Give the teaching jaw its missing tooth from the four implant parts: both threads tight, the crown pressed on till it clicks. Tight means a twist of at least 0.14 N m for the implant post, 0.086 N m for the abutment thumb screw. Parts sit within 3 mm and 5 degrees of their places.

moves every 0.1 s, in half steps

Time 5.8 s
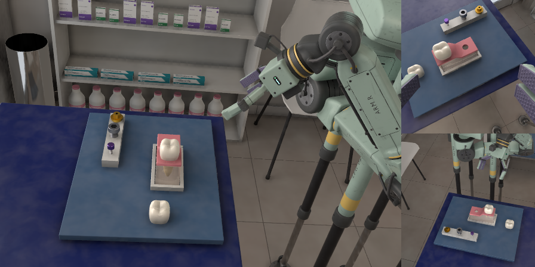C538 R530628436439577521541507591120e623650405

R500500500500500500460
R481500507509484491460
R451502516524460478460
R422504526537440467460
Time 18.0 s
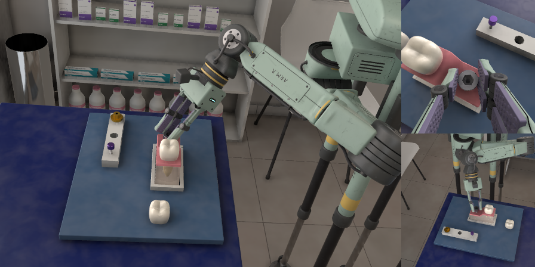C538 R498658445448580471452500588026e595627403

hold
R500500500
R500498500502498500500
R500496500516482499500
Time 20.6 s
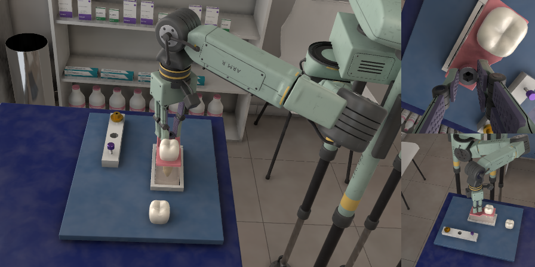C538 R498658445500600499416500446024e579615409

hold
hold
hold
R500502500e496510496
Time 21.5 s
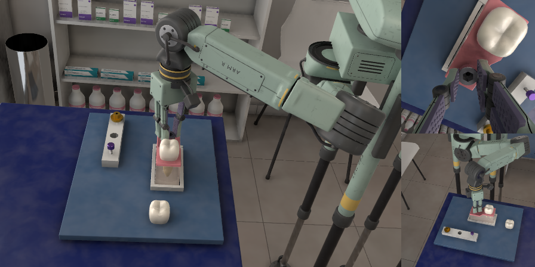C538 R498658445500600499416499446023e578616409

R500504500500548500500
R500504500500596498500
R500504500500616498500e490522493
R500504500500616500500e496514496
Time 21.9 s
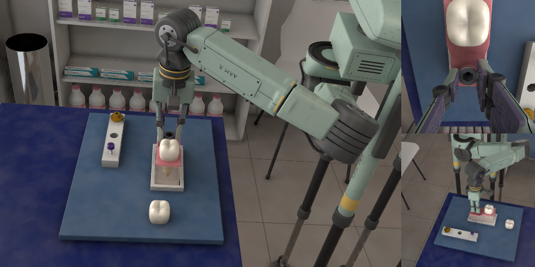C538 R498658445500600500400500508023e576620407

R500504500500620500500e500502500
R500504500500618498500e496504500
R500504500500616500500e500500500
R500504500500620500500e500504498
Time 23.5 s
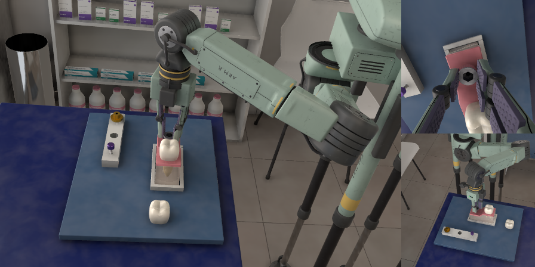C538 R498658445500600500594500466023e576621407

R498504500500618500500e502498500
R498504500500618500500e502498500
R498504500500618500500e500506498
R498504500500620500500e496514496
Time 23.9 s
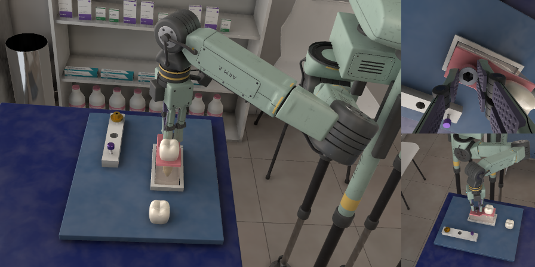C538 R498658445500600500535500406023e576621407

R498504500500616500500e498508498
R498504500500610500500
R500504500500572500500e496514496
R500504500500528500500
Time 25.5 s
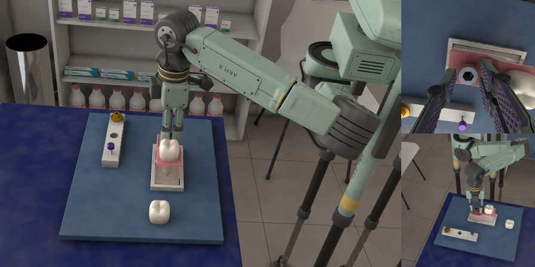C538 R497658445500600500531499405033e577618408

R502500500500388500500e514480505
R500500500500388502500e508490503
R500500500500386502500e502502498
R500500500500390500500
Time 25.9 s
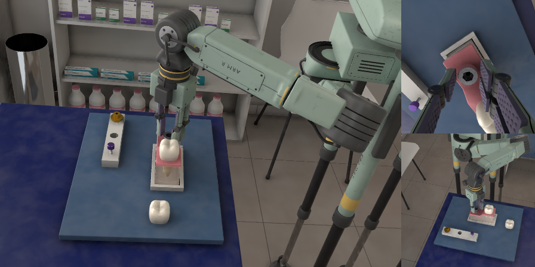C538 R498658445500600499590500457033e578615409

R500500500502390500500e500502500
R500500500500386500500e500504498
R500500500500386500500e496510496
R500500500500390500500e502498500
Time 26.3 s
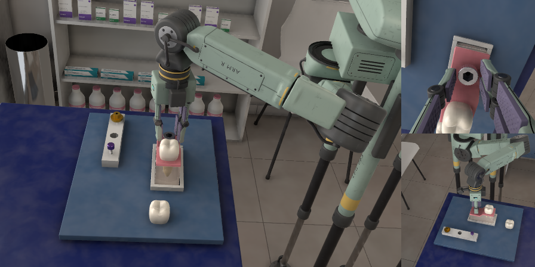C538 R498658445500600500593500536033e578615409

R500500500500388500500e502500500
R500500500500386500500e496504500
R500500500500388500500e500500500
R500500500500390500500e500500500
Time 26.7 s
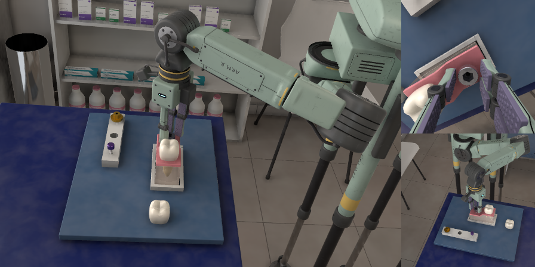C538 R497658445500600500538500593033e578615409

R500500500500386500500e502498500
R500500500500388500500e498508496
R500500500500390500500e502498500
R500500500500388500500e500502500
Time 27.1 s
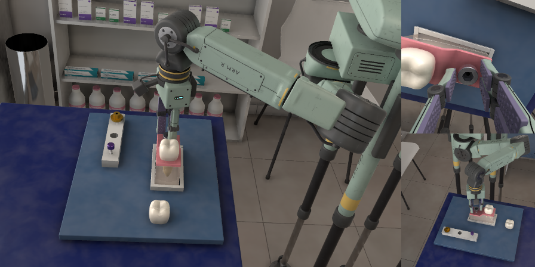C538 R497658445500600500458500591033e578615409

R500500500500386500500e504494502
R500500500500390500500e500500500
R500500500500388500500e500500500
R500500500500388500500e498506498
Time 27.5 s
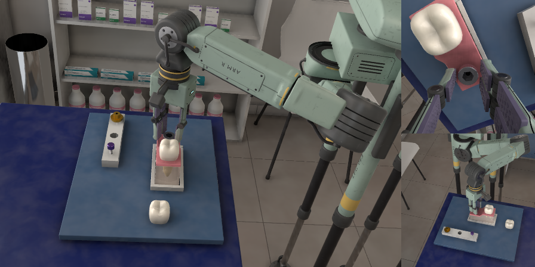C538 R497658445500600500405500532033e578615409

R500500500500394500497e502494502
R500500500500414500500e498504498
R500500500500438500500e496510496
R500502500500468500500
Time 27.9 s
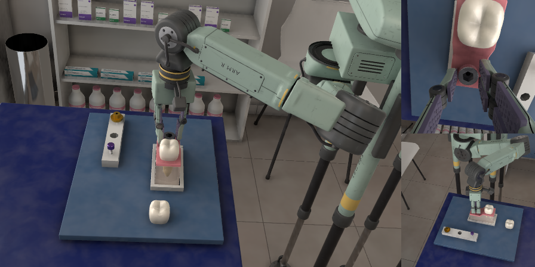C538 R497658445500600500403500477030e578616409

R500500500500490500500
hold
hold
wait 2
R500500500500500500470
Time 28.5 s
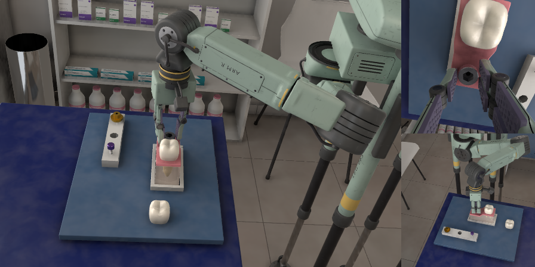C538 R497658445500600500403500475030e578616409

hold
hold
hold
hold
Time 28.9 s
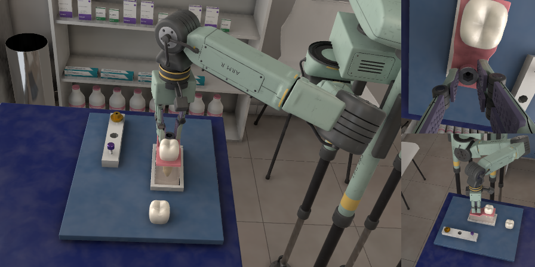C538 R497658445500600500403500475024e578616409

hold
hold
hold
R500500500500526500500
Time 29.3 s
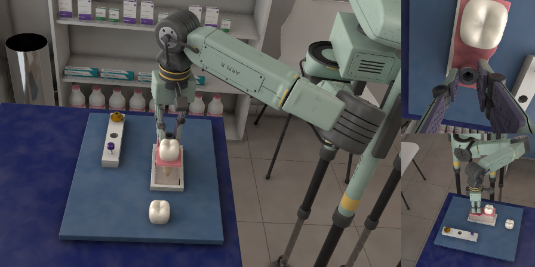C538 R497658445500600500403500477023e578616409

R500500502500572500500
R500500502500606500500
R500500500500618500500e494516496
R502500500500622500500e498508498
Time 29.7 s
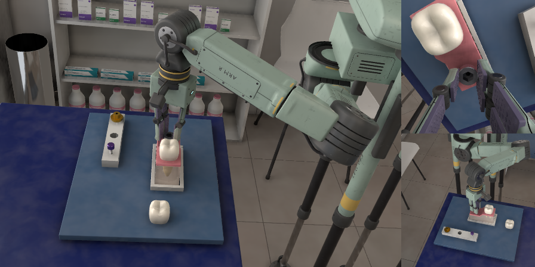C538 R498658445500600500413500549023e576621407

R502500500500618500500e500500500
R500500500500622500500e498508498
R500500500500620500500e500500500
R500500500500620500500e502498500
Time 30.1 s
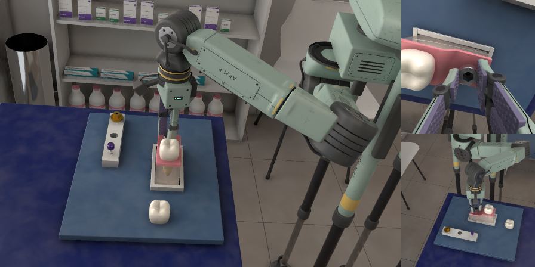C538 R498659445500600500483500598023e576621407

R500500500500620500500e502498500
R500500500500620500500e500500500
R500500500500620500500e500500500
R498500498500620500500e502494502
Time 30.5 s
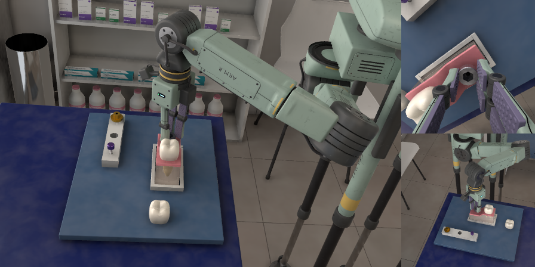C538 R498659445500600500564500577023e576621407

R498500498500620500500e496504500
R500500500500620500500e500500500
R500500500500620500500e500504498
R500500500500620500500e504494500
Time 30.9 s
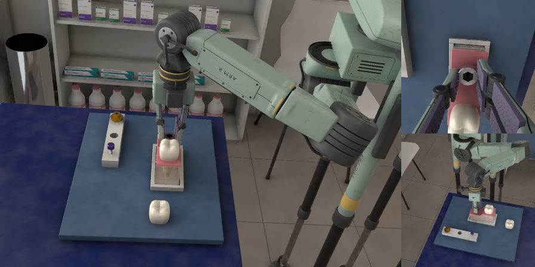C538 R498659445500600500600500500023e576621407

R498500500500620500500e500504498
R500500500500620500500e500496502
R498500500500622500500e498508498
R500500500500618500500e500500500
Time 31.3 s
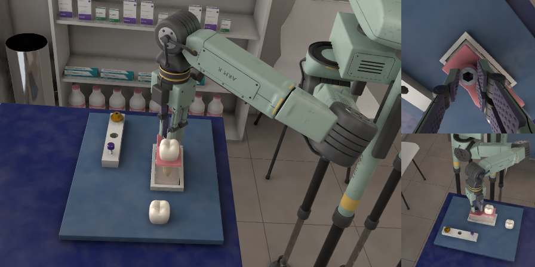C538 R497659445500600500565500424023e576621407

R500500500500618500500e496504500
R500500502500622500500e500498500
R500500502500620500500e494510498
R500500500500594500500
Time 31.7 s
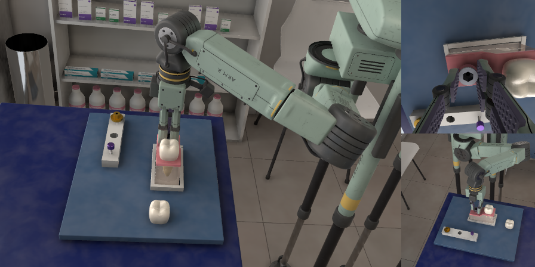C538 R497659445500600500485500401023e575622407

R500500500500546500500
hold
hold
R500500500500500500510
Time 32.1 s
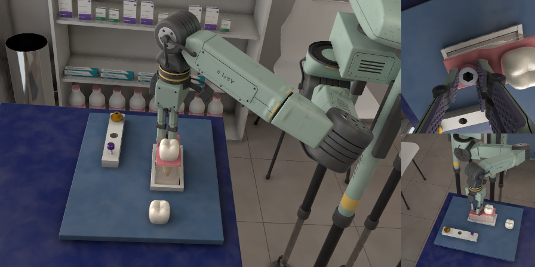C538 R497659445500600500473500404023e575624406

R500500500500500500506
hold
hold
R500500500500496500500
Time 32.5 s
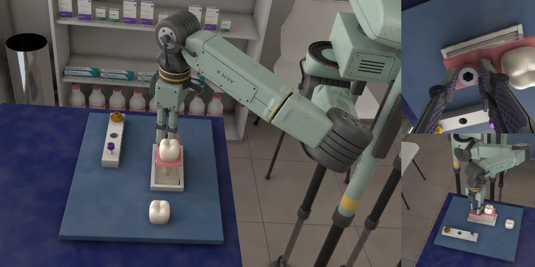C538 R497659445500600500473500404030e574624406

R500498500500480500500
R500496500500458500503
R500496500500428500500
R500498500500402500500e519458511
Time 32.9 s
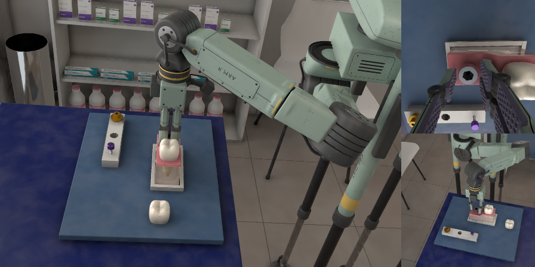C538 R497658445500600500512500401033e576621407

R500500500500388500500
R500498500500390500500e511472509
R500500498500388500500e506486504
R500500500502388500500e504498500
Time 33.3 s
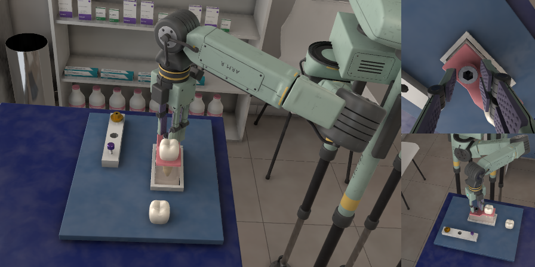C538 R497658445500600500580499440033e578615409

R502500500500386500500e504498500
R500500500500386500500e498508496
R500500500500388500500e502498500
R500500500500388500500e500504498
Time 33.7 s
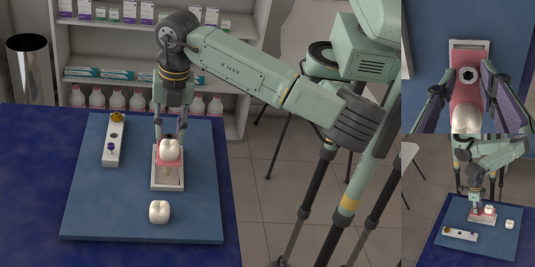C538 R497658445500600500598500518033e578615409

R500500500500388500500
R500500500500390500500e500502500
R500500500500390500500e500504498
R500500500500388500500e498510496
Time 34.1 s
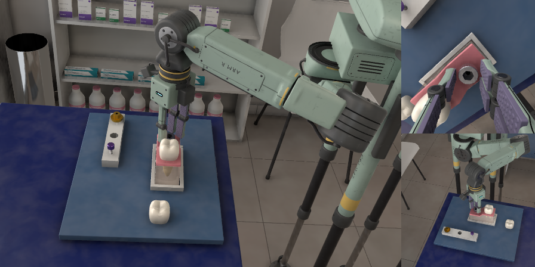C538 R497658445500600500555500583033e578615409

R500500500500388500500e502496500
R500500500500390500500e500500500
R500500500500388500500e498506498
R500500500500388500500e500502500
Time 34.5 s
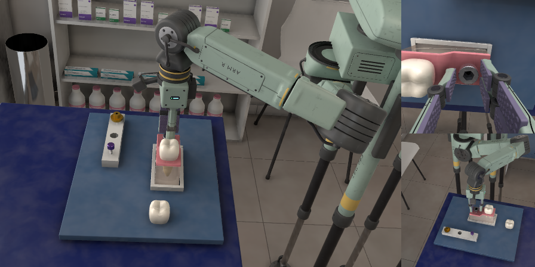C538 R498658445500600500478500598033e578615409

R500500500500386500500e500500500
R500500500500386500500e502494502
R500500500500386500500e496506498
R500500500500390500500e500498502
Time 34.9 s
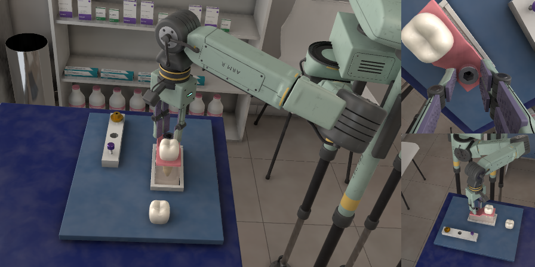C538 R498658445500600500413500550033e578615409

R500500502500388500500e498502500
R500500500500394500497e502494502
R500500500500414500500e500494502
R500500500500438500500e496510496
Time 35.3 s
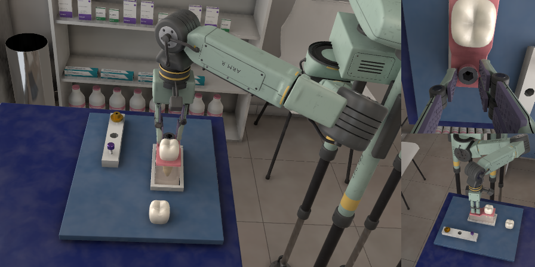C538 R498658445500600499401500484030e579614409

R500500500500468500500
R500502500
hold
hold
hold
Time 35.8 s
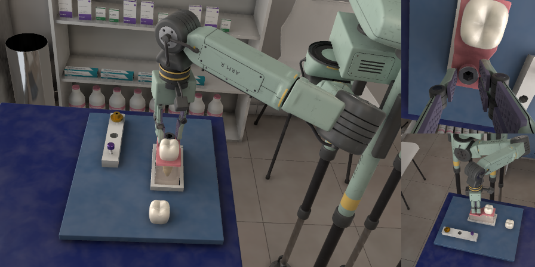C538 R497659445500600500403500475030e578616409

hold
R500500500500500500470
hold
hold
hold
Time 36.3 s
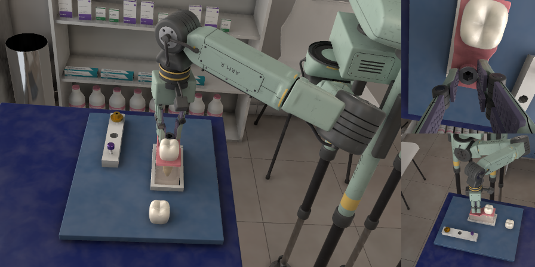C538 R497659445500600500403500475024e578616409

hold
hold
hold
hold
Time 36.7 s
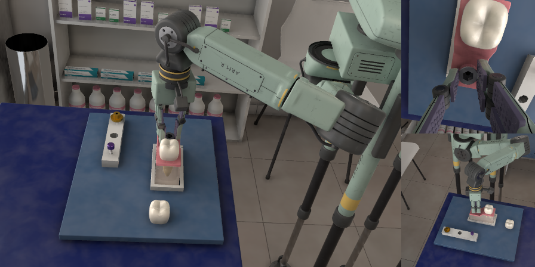C538 R497659445500600500403500475023e578616409

R500500500500526500500
R500500500500572500500
R500500500500606500500
R500500500500618500500e492522493
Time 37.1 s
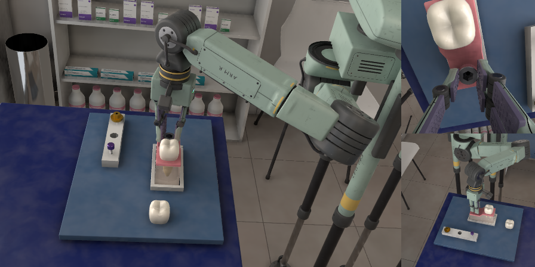C538 R498659445500600500405500530023e576620407

R500500500500618500500e500500500
R502500500500620500500e502498500
R502500500500618500500e500502500
R500500498500622500500e498504500
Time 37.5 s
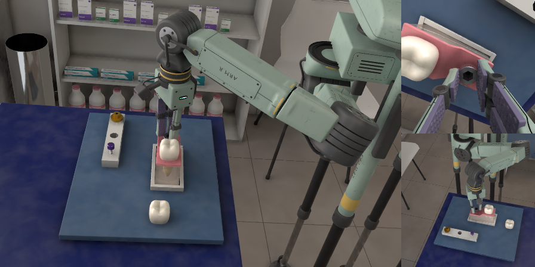C538 R498659445500600500461500592023e576621407

R500500498500620500500e502494502
R500500498500620500500e498502500
R500500500500622500500e500498500
R500500498500620500500e498502500
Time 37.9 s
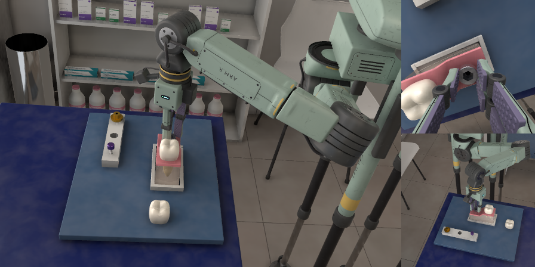C538 R498659445500600500545500589023e576621407

R500500498500622500500e502494502
R500500498500622500500e496504500
R498500498500620500500e500498500
R498500498500620500500e494506500
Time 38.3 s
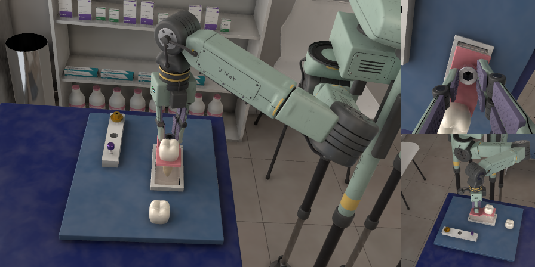C538 R497659445500600500597500523023e576621407

R500500500498620500500e500496502
R500500500500622500500e502498500
R500500500500620500500e502496500
R500500500500620500500e498502500
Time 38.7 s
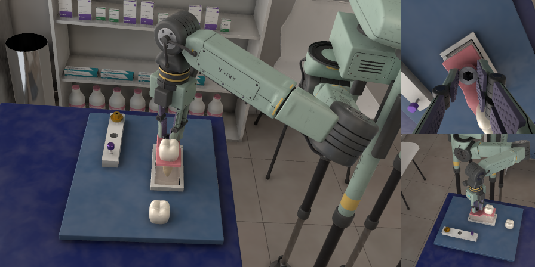C538 R497659445500600500580500439023e576621407

R500500500500622500500e500502500
R500500500500620500500e502494502
R500500500500620500500e500500500
R500500500500620500500
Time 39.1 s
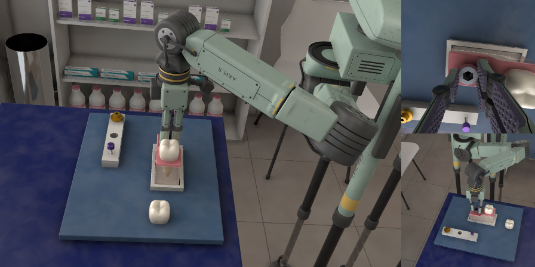C538 R498659445500600500506500400023e576621407

R500500500500594500500
R500500500500550500500
hold
hold
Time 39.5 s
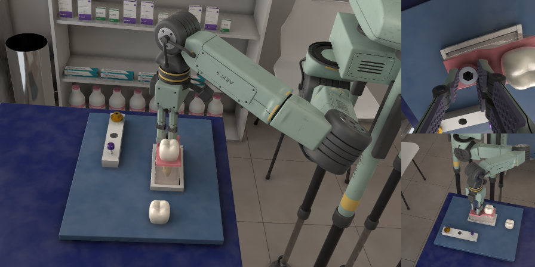C538 R497659445500600500473500404023e574625406

R500500500500500500510
R500500500500500500506
hold
hold
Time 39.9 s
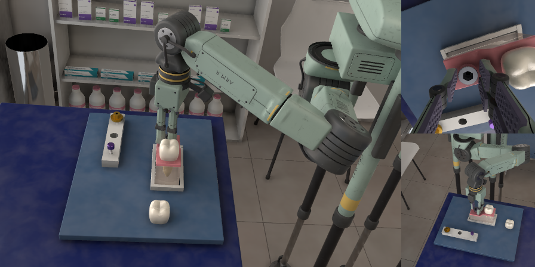C538 R497659445500600500473500404030e574625406

R500500500500496500500
R500496500500480500500e506486502
R500494500500458500503
R500496500500428500500
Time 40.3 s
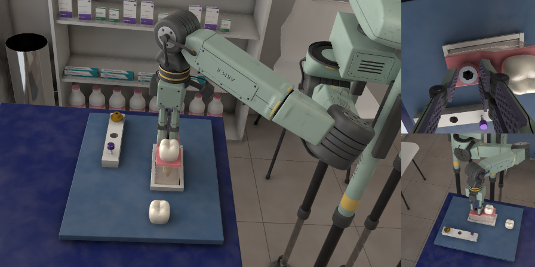C538 R497658445500600500494500400031e575623407

R500498500500402500500
R502500500500390500500e521454514
R500500500500388502500
R500500500500390502500e508484505
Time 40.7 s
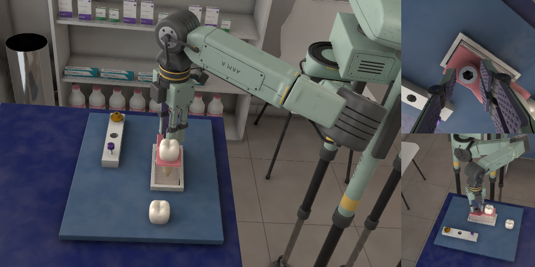C538 R498658445500600499567500425033e578614409

R500498500502390500500e498508496
R500500500502388500500e498506498
R500500500500386500500e500502500
R500500500500388500500e502496502
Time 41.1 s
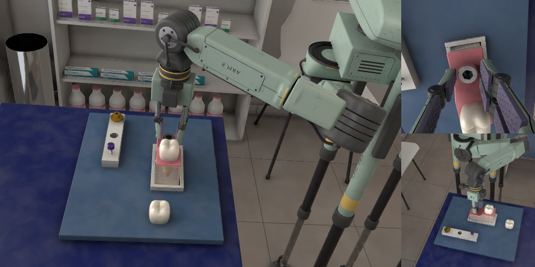C538 R498658445500600500600500497033e578615409

R500500500500388500500e500500500
R500500500500388500500e502496500
R500500502500388500500e496506498
R500500500500390500500e500496502
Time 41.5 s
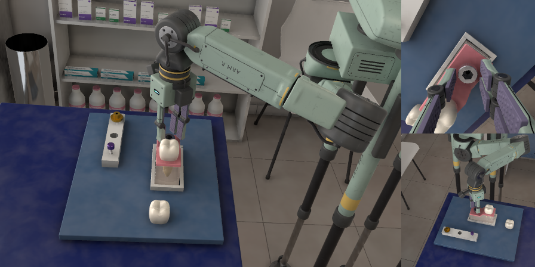C538 R498658445500600500572500570033e578615409

R500500500500388500500e502504498
R500500500500386500500e500500500
R500500500500388500500e498506498
R500500500500388500500e502498500
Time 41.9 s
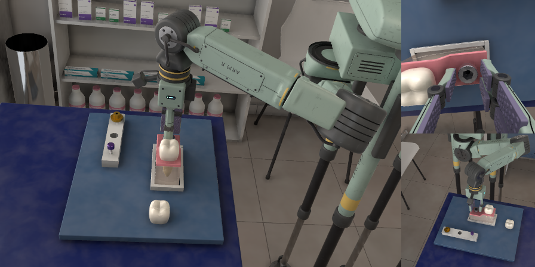C538 R497658445500600500498500600033e578615409

R500500500500390500500e500500500
R500500500500388500500e502494502
R500500500500388500500e500500500
R500500500500388500500e498506498
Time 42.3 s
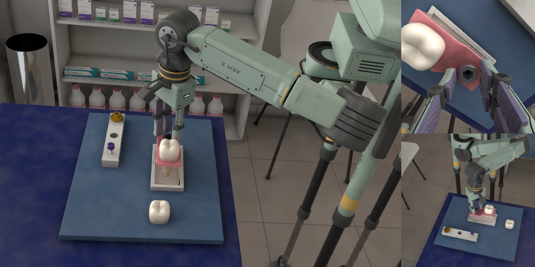C538 R498658445500600500425500567033e579614409

R500500500500388500500e500502500
R500500500500390500500e500500500
R500500500500392500497e502496500
R500500500500412500500
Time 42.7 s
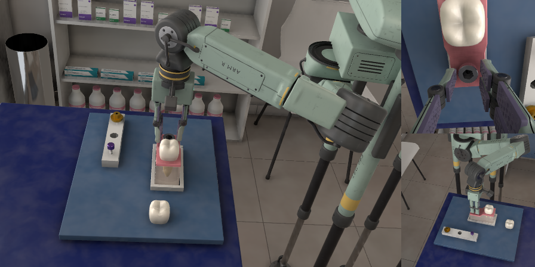C538 R497658445500600500400500495030e578615409

R500502500500438500500e502498500
R500500500500468500500
hold
R500500500
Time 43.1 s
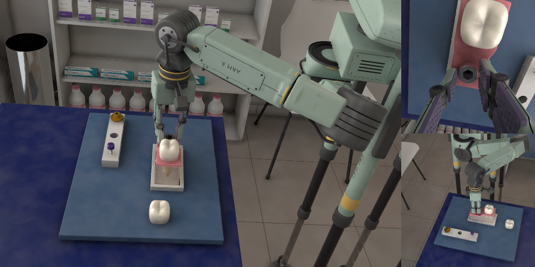C538 R497658445500600500403500475030e579614409

hold
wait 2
R500500500500500500470
hold
hold
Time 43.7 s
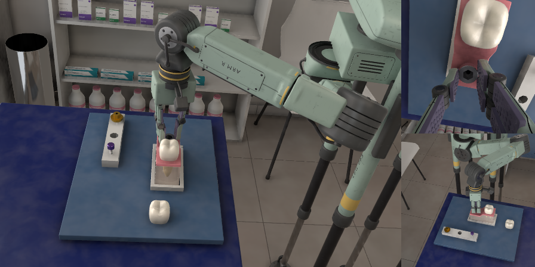C538 R497659445500600500403500475024e579614409

hold
hold
hold
hold
